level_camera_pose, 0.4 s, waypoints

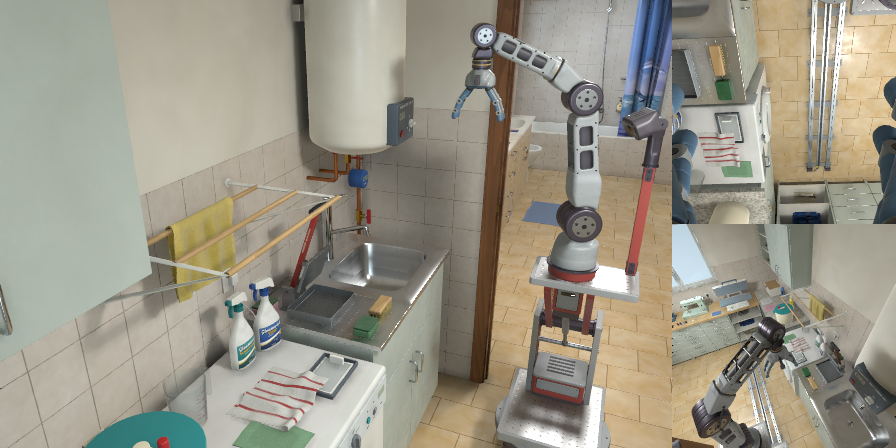R 460 357 1855, 0 100 0, 89 0 -45, 126, tips 18 -74 147, 18 74 147, -18 74 147, -18 -74 147. Base. Camera 1981, -1 37 93, 100 3 0
R615589714500600500589500455126t500500500i500500500m500500500r500500500 B500500500

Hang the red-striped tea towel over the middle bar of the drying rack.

B548501462
